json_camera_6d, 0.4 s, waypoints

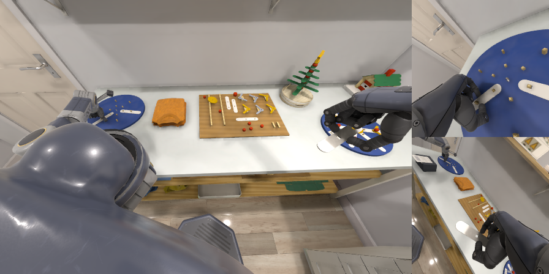R 283 0 291, -1 60 80, -47 -71 53, 10, tips 17 29 107, 18 63 108, 6 45 64, -10 42 58, -22 42 53. L -591 -104 795, -2 61 79, 77 52 -37, 10, tips 18 -29 107, 18 -63 109, 6 -45 64, -10 -42 57, -22 -41 52. Base. Head 32 53. Camera 584, 0 -60 -80
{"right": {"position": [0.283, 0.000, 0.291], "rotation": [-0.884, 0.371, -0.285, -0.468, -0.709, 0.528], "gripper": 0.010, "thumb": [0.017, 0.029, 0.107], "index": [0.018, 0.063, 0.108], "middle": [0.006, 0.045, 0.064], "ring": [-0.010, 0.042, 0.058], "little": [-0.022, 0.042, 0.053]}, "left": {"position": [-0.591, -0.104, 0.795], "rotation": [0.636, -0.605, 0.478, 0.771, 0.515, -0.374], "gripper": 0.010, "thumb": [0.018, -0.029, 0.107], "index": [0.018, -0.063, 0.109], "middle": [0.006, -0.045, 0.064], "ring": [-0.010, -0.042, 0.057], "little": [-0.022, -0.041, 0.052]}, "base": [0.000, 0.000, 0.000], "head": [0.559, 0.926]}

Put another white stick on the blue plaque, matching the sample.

{"right": {"position": [0.283, 0.000, 0.291], "rotation": [-0.884, 0.371, -0.285, -0.468, -0.709, 0.528], "gripper": 0.000, "thumb": [0.017, 0.032, 0.105], "index": [0.019, 0.057, 0.105], "middle": [0.006, 0.045, 0.064], "ring": [-0.011, 0.042, 0.057], "little": [-0.022, 0.042, 0.052]}, "left": {"position": [-0.592, -0.110, 0.788], "rotation": [0.636, -0.605, 0.479, 0.771, 0.515, -0.374], "gripper": 0.027, "thumb": [0.017, -0.018, 0.108], "index": [0.017, -0.076, 0.107], "middle": [0.006, -0.044, 0.071], "ring": [-0.010, -0.042, 0.061], "little": [-0.021, -0.039, 0.055]}, "base": [0.000, 0.000, 0.000], "head": [0.559, 0.926]}
